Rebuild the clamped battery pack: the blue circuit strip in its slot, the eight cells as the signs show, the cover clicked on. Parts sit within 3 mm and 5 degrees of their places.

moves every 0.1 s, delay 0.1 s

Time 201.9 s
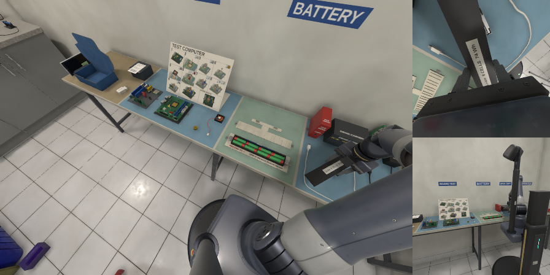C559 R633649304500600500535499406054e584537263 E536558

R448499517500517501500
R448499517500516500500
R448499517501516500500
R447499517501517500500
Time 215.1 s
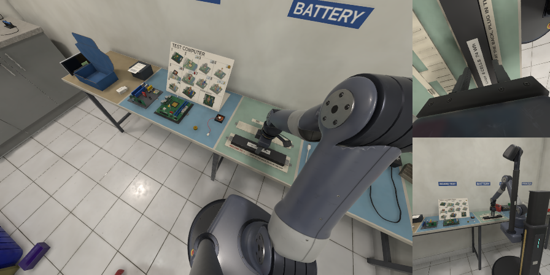C559 R568663332500600500452500412060e558539281 E536558

hold
hold
R501503499
R501505499
R500505500
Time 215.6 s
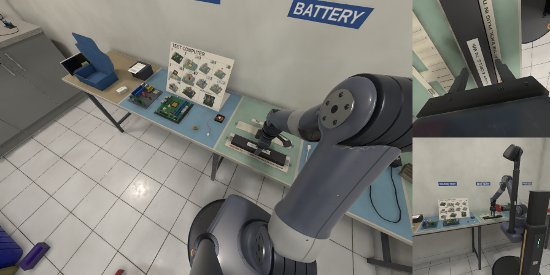C559 R568664332500600500452500412064e558539282 E536558

R500504500
R500502499
hold
R500499499500500500485
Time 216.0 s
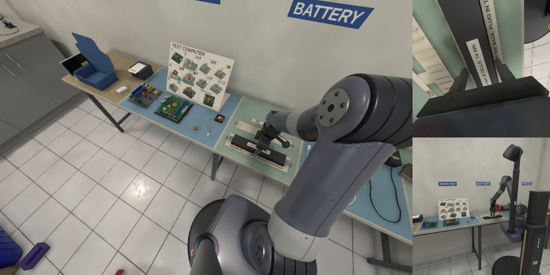C559 R568665332500600500452500412064e558540283 E536558

hold
hold
hold
hold
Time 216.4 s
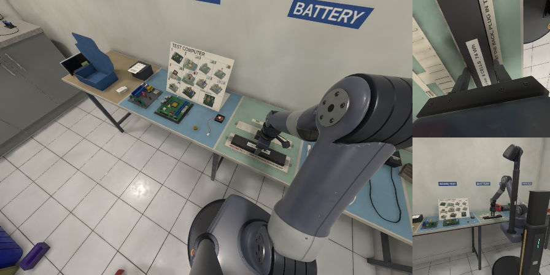C559 R568665332500600500452500412054e558540283 E536558

hold
R501499499
R501498499
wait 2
R501499499501500500512
R501498499
R500492499
R500484499500500500519
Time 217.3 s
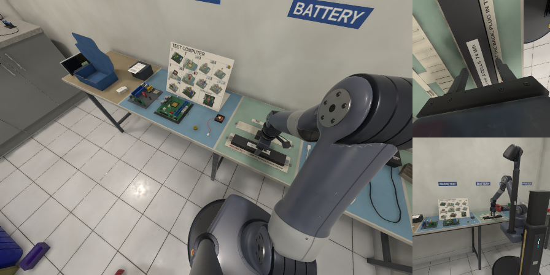C559 R568664332500600501452500412066e558539282 E536558

R499472497502500499500
R499463494506500499500
R498457488511500498500
R498454483515500497500
